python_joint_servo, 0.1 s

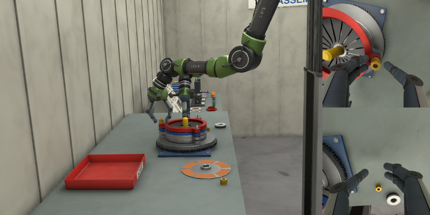R joints 12 6 78 39 -94 77, 488 -238 78, 0 0 -100, 1 -100 0, 34, tips 0 -26 146, 12 25 146, -12 26 146. L joints -27 18 72 -22 -60 -141, 578 6 129, -6 -1 -100, 99 11 -6, 34, tips 0 26 145, 12 -25 147, -12 -25 147. Torso joints 839. Base. Camera 320 1612 519, 15 -97 -20, -99 -14 -6
right.servo_j([0.211, 0.107, 1.368, 0.681, -1.634, 1.338])
right.gripper.move(0.034)
right.move_thumb(0.000, -0.026, 0.146)
right.move_index(0.012, 0.025, 0.146)
right.move_middle(-0.012, 0.026, 0.146)
left.servo_j([-0.465, 0.306, 1.265, -0.382, -1.048, -2.463])
left.gripper.move(0.034)
left.move_thumb(0.000, 0.026, 0.145)
left.move_index(0.012, -0.025, 0.147)
left.move_middle(-0.012, -0.025, 0.147)
torso.move(0.839)
base.move(0.000, 0.000, 0.000)

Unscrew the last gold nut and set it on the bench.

right.move_thumb(0.000, -0.027, 0.146)
right.move_middle(-0.012, 0.025, 0.146)
left.servo_j([-0.464, 0.305, 1.266, -0.381, -1.049, -2.463])
left.gripper.move(0.029)
left.move_thumb(0.000, 0.023, 0.145)
left.move_index(0.012, -0.021, 0.147)
left.move_middle(-0.012, -0.020, 0.146)
